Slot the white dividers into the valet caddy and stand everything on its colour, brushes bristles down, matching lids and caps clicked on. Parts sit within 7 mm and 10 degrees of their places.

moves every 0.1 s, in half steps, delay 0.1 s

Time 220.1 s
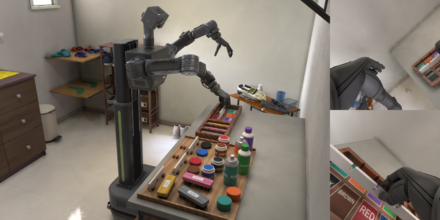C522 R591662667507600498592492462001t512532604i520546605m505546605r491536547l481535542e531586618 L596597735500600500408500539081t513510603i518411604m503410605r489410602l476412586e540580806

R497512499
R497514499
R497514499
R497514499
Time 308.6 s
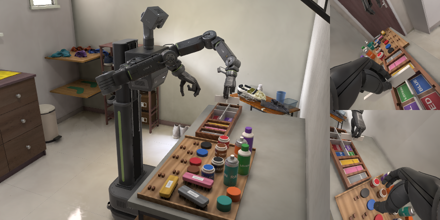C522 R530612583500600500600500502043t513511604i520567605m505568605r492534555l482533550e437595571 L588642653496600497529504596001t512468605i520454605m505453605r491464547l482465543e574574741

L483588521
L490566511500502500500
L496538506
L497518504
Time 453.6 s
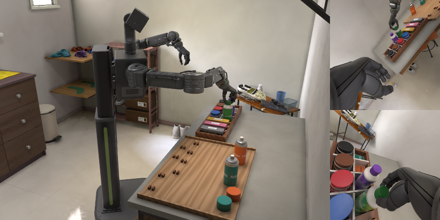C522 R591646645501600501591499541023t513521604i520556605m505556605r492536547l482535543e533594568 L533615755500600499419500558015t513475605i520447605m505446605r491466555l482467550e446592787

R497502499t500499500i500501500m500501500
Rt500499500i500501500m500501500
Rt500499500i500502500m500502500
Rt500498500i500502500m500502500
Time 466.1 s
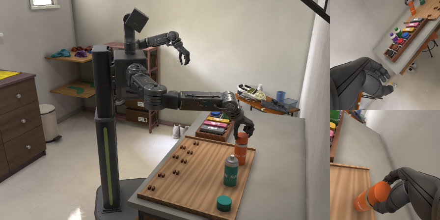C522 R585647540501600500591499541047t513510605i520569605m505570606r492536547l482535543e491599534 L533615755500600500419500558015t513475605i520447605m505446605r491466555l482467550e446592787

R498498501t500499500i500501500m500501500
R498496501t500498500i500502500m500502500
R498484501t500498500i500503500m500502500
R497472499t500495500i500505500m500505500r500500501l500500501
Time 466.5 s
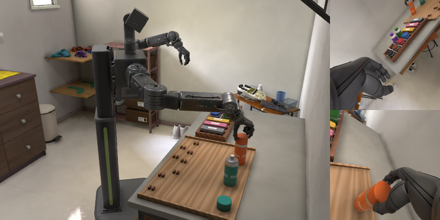C522 R585646540501600500591499541052t513507605i520572605m505572606r492536547l482535543e491599534 L533615755500600500419500558015t513475605i520447605m505446605r491466555l482467550e446592787

R492466497r500498503l501498502
R485466496r500499505l500499504
R471476490r500499503l500499503
R462486485r500500502
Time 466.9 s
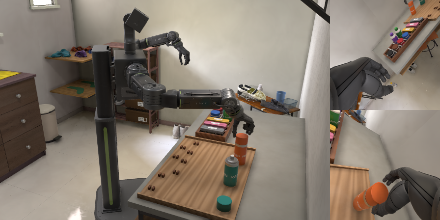C522 R584642539501600500591499541060t513503605i520576605m505576606r492534551l482533546e489598533 L533615755500600500419500558015t513475605i520447605m505446605r491466555l482467550e446592787

R456498481r500500502l500500502
R461508483l500500502
R472518487r500500502l500500502
R484526494r500500502
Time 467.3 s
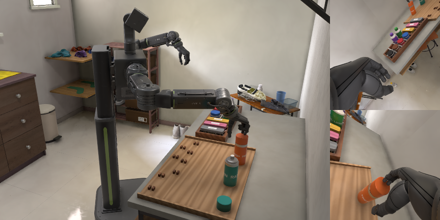C522 R578642536501600500591499541060t513503605i520576605m505576606r492534553l482533548e483598532 L533615755500600500419501558015t513475605i520447605m505446605r491466555l482467550e446592787

R493528499l501500501
R496532500m500499500
R496532497r500500501
R498528496l500500501
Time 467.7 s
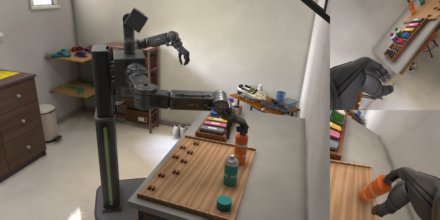C522 R577643537504600501591496540062t513503605i520577605m505578604r492534555l482533549e482598532 L532615755501600499419501558015t513475605i520447605m505446605r491466555l482467550e446592787

R500514496i500499500m501497502
R501498497m501496502
R510490502i500498500m501495502
R521484508i500498501
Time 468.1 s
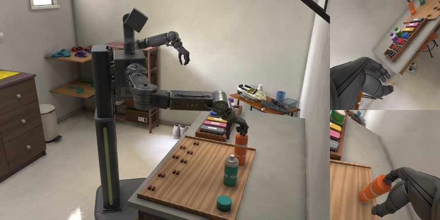C522 R577643536503600501591497541061t513503605i520576605m505576605r492534555l482533550e482598532 L533615755500600499419501558015t513475605i520447605m505446605r491466555l482467550e446592787

R535484517
R543488522i500500501
R538502520i500501500m500502500
R527518514
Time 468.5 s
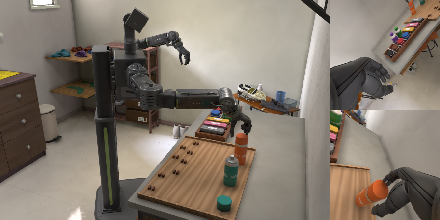C522 R583641539501600500591499541059t513503605i520576606m506574606r492534556l482533550e487598533 L533615755500600500419500558015t513475605i520447605m505446605r491466555l482467550e446592787

R514530507i500500499
R504532503t500501500m500497500
R500526500t500503500i500496500m500495500
Ri500494500
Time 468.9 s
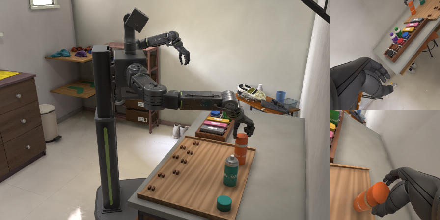C522 R585646540500600500591500541057t513504605i520575605m506573606r492534556l482533550e491599534 L533615755500600500419500558015t513475605i520447605m505446605r491466555l482467550e446592787

R498506501t500503499m500495499
Rt500503500i500495500m500494500
Rt500504500i500495500m500495500
Rt500501500i500495500m500501500
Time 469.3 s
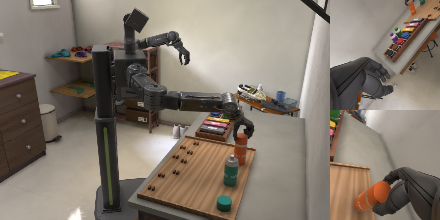C522 R585647540501600500591499541049t513506605i520568605m505568606r492534556l482533550e491599534 L533615755500600500419500558015t513475605i520447605m505446605r491466555l482467550e446592787

Rt500502500i500499500m500499499
Rt500507500i500498500m500496499r500500499l500500499
Rt501513500i499496500m500493499r500500497l500500498
Rt501514499i499494499l501500498
R498490501t501519498i499491499m500490498l501500498
R498472501t501522496i499489498m499488497r500500498l501500498
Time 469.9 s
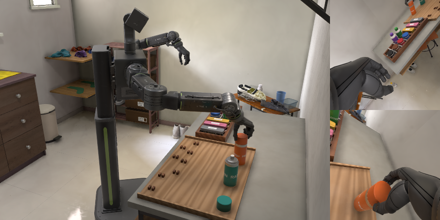C522 R585647540501600500591499541047t513508605i520568605m505568605r492534553l482533548e491599534 L533615755500600500419500558015t513475605i520447605m505446605r491466555l482467550e446592787

R500442509t501523496i499487498m499487497r500500498
R501408522t501523496m500487497r500500498l500500498
R504390547r500500498l500500498
R508390574
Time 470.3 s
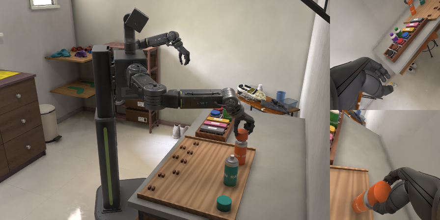C522 R586638542501600500591499541046t513509605i520567605m505567605r492534551l482533546e491598534 L533615755500600500419500558015t513475605i520447605m505446605r491466555l482467550e446592787

R512406600r500500498l500500498
R514428619e536484516
R517448634e543486520
R517460640t502524496r500501499l500501499e549484523
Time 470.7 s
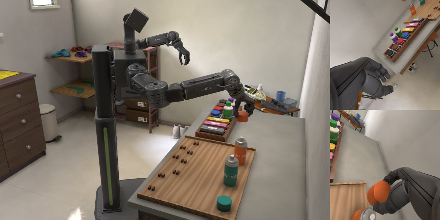C522 R588623557501600500591500541046t512508605i520567605m505567605r492534549l482533544e496596536 L533615755500600500419500558015t513475605i520447605m505446605r491466555l482467550e446592787

R516468643e555488527
R516470643e563482535
R516472643
R516474643r499501499l500501500
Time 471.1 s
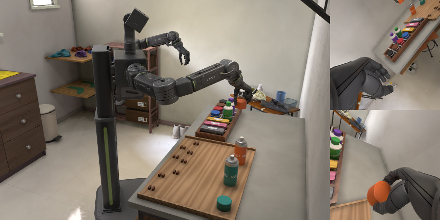C522 R591618580500600500591500541046t513508605i520567605m505567605r492535548l482534543e506593541 L533615755500600500419500558015t513475605i520447605m505446605r491466555l482467550e446592787

R516474643
R516472643
R516472643
R516472643e577472579
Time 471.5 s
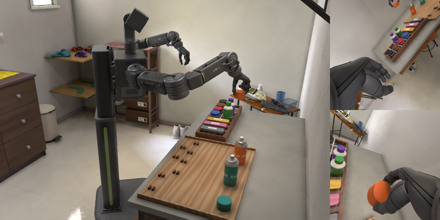C522 R594615600500600500591500541046t513508605i520567605m505567605r491536547l482535543e514591547 L533615755500600500419500558015t513475605i520447605m505446605r491466555l482467550e446592787

R516472643e573468585
R516472643e564454589
R516472643e561454597
R518472642e556456604
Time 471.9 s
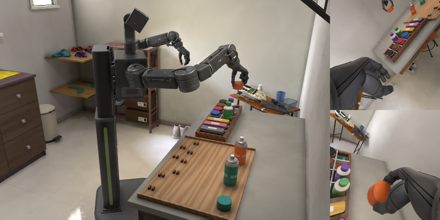C522 R597610623500600500591500541046t513508605i520567605m505567605r491536547l482535543e526586560 L533615755500600500419500558015t513475605i520447605m505446605r491466555l482467550e446592787

R518472642e548450612
R518472642e543454619
R517476640e537460624
R516484641
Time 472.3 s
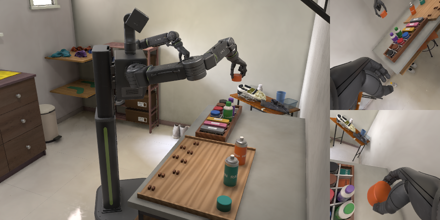C522 R600606646500600500591500541046t513508605i520567605m505567605r491536547l482535543e534578577 L533615755500600500419500558015t513475605i520447605m505446605r491466555l482467550e446592787

R516506632
R513534618
R511566590
R508592558
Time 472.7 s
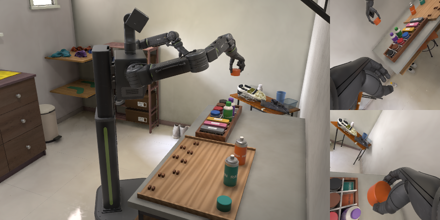C522 R603606668500600500591500541046t513508605i520567605m505567605r491536547l482535543e539576597 L533615755500600500419501558015t513475605i520447605m505446605r491466555l482467550e446592787

R504608531
R499614512
R496604502
R496584497
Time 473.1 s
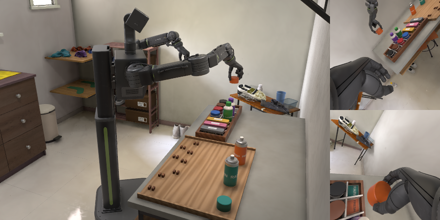C522 R604624676500600500591500541046t513508605i520567605m505567605r491536547l482535543e542586602 L533615755500600500419501558015t513475605i520447605m505446605r491466555l482467550e446592787

R497556499
R499530498
hold
hold
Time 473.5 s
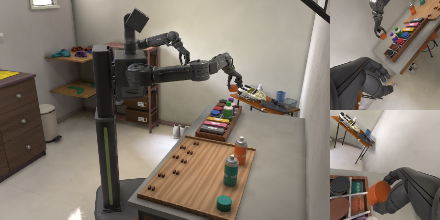C522 R604633677501600500591500541046t513508605i520567605m505567605r491536547l482535543e542589602 L533615755500600499419501558015t513475605i520447605m505446605r491466555l482467550e446592787

hold
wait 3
R497498495
hold
hold
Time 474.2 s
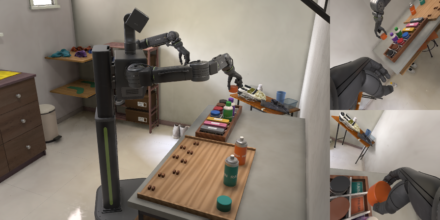C522 R604634676501600500591499541046t513508605i520567605m505567605r491536547l482535543e542589602 L533615755500600499419501558015t513475605i520447605m505446605r491466555l482467550e446592787

hold
hold
R497484488t502521497i498489499m500490498
R493472472t502519497i498490499
R489466434t502517498i498491499m500491498
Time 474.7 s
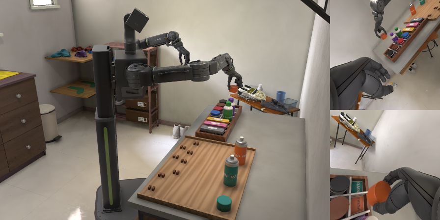C522 R604632675501600500591499541046t513508605i520567605m505567605r491536547l482535543e542589600 L533615755500600499419501558015t513475605i520447605m505446605r491466555l482467550e446592787

R483472399t501516498i499492499m500492498
R480484368t501515498e473492382
R478494355t500515498e463496374
R477502349m500493499
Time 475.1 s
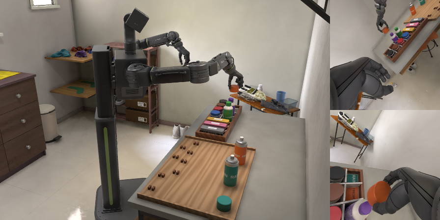C522 R602629657501600500591499541046t513508604i520567605m505567605r491536547l482535543e539587584 L533615755500600499419501558015t513475605i520447605m505446605r491466555l482467550e446592787

R477506349t500514499i499493500
R477508349
R477508349
R477508347i499493499e431516400
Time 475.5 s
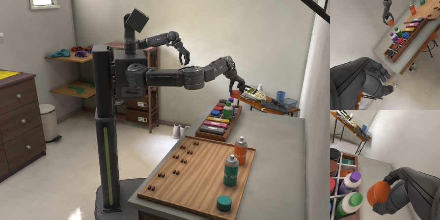C522 R599630637501600500591499541047t513508604i520567606m505567605r491536547l482535543e532589569 L533615755500600499419501558015t513475605i520447605m505446605r491466555l482467550e446592787

R477508347e425512407
R476508350e422512415
R476508352e422516424
R476508352e425516434
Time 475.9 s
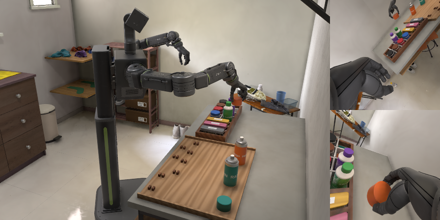C522 R595631610501600500591499541047t513507604i520567605m505567605r491536547l482535543e517592550 L533615755500600499419501558015t513475605i520447605m505446605r491466555l482467550e446592787

R476508352e423512441
R476508352
R476506352
R478506351
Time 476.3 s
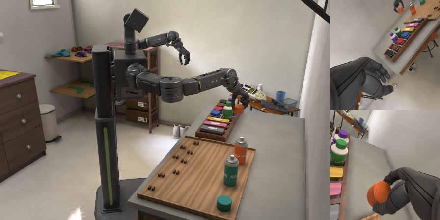C522 R592633589501600500591499541047t513507604i520567605m505567605r491536547l482535543e508593542 L533615755500600499419501558015t513475605i520447605m505446605r491466555l482467550e446592787

R476506352
R476508352
R476508352
R477510354
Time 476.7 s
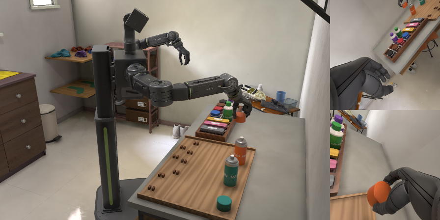C522 R589634565501600501591499541047t513507604i520567605m505567605r491536547l482535543e497596536 L533615755500600499419501558015t513475605i520447605m505446605r491466555l482467550e446592787

R478514360
R481518385t499514499m501494499
R485522416
R490516451
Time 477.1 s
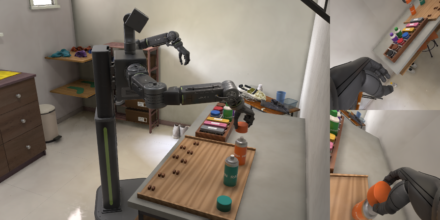C522 R586636544501600501591499541047t512507604i520567605m506567606r491536547l482535543e492597534 L533615755500600500419501558015t513475605i520447605m505446605r491466555l482467550e446592787

hold
hold
hold
hold
Rt502514499i499494499
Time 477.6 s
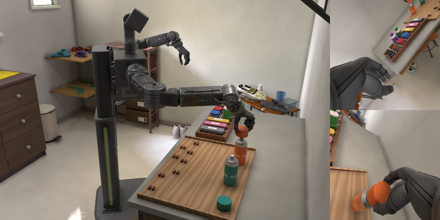C522 R585638539501600500591499541047t511507604i520567605m506567606r491536547l482535543e491598534 L533615755500600500419500558015t513475605i520447605m505446605r491466555l482467550e446592787

hold
R498498505
hold
hold
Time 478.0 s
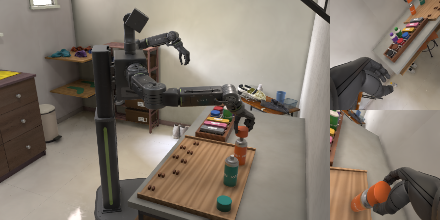C522 R585638540501600500591499541047t512507604i520567605m506567606r491536547l482535543e491597534 L533615755500600500419500558015t513475605i520447605m505446605r491466555l482467550e446592787

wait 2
R500506500
R501516502499500503500
R501526502
R501530502
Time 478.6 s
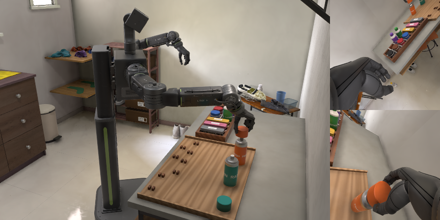C522 R585640540500600500591500541047t512507604i520567605m506567606r491536547l482535543e492598534 L533615755500600500419500558015t513475605i520447605m505446605r491466555l482467550e446592787

R500532500
R498530501
R498528501
R498524501t502511500i499495500m500495499
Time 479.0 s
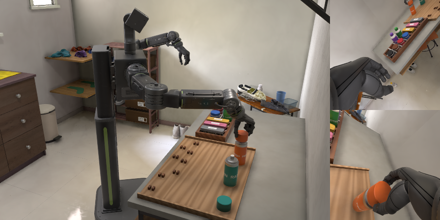C522 R586645540499600500591501541047t512507604i520567605m506567606r491536547l482535543e492598534 L533615755500600500419500558015t513475605i520447605m505446605r491466555l482467550e446592787

Rt501504500i500498500m500498500
R498504501t500499500i500501500m500501500
Rt499499500i500501500m500501500
R498494501t499498500i500502500m500502500
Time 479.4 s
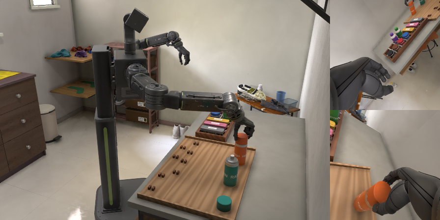C522 R586647540499600500591501541049t513506605i520568605m506568606r491536547l482535543e492599534 L533615755500600500419500558015t513475605i520447605m505446605r491466555l482467550e446592787

R498482501t500498500i500502500m500503500
R497470499t500495500i500507500m500507500r500500501l500500501
R490464498501500497500t500497500m500507500r500498503l500500502
R481466493t500499500r500499505l500498504
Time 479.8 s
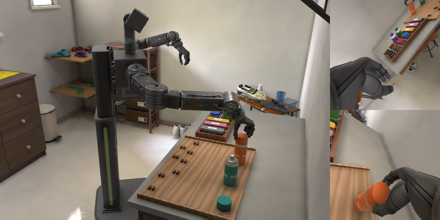C522 R586645540499600500591501541055t512503605i520571605m506571606r491536547l482535543e492599534 L533615755500600500419500558015t513475605i520447605m505446605r491466555l482467550e446592787

R468476489r500499503l500499503
R457488483r500500502l501498503
R454500482r500500502l501499502
R459508484l501499502
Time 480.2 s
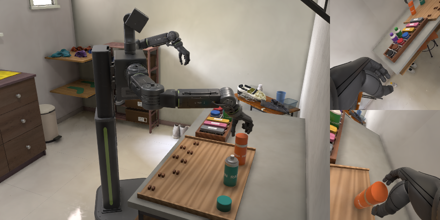C522 R582641539501600500591499541061t512502605i520576605m506576606r491534552l481533547e488598533 L533615755500600500419500558015t513475605i520447605m505446605r491466555l482467550e446592787

R473518489r500500502
R484528494r500500502l500500501
R495532498l500500501
R495536498m499499500
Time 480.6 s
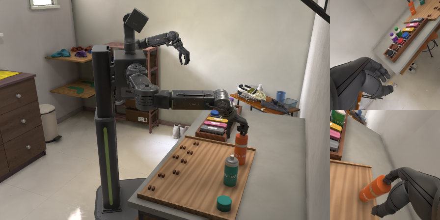C522 R577643537501600500591499541061t512502605i520576605m506577605r491534554l482533549e483598532 L533615755500600500419501558015t513475605i520447605m505446605r491466555l482467550e446592787

R496536497m500498501r500500501
R498532496m500497501
R500520496m500496502
R501506497m500495502
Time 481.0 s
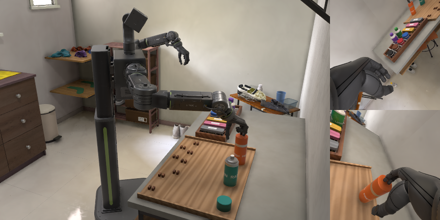C522 R577644537504600501591495540063t512502605i519577605m505579604r491534555l482532550e482598532 L532615755501600499419501558015t513475605i520447605m505446605r491466555l482467550e446592787

R504494498i501498501m500494502
R507482501i501498501
R519482507
R531484514m501497501
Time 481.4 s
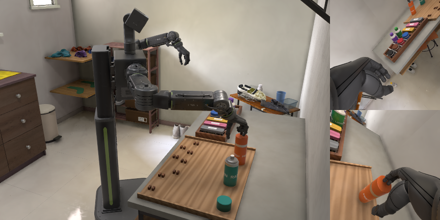C522 R578642537501600501591498541060t512502605i520576606m505574606r491534556l482532550e484598532 L533615755500600500419500558015t513475605i520447605m505446605r491466555l482467550e446592787

R539492521m500501500
R541500521i500501499m500503499
R529514515
R517524508
